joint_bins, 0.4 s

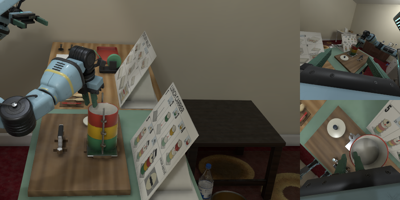R joints 113 26 -62 85 -98 96 -3, 600 -105 193, 16 28 -95, 86 -52 0, 22. L joints 4 54 72 130 -49 64 -25, 344 382 351, 66 -75 -7, -74 -67 5, 110. Torso joints 362. Base. Camera 588 -1605 883, 14 90 -41, 99 -12 8

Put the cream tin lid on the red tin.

129 109 121 142 112 125 191 117 128 128 128 128 128 128 128 255 128 128 128 128
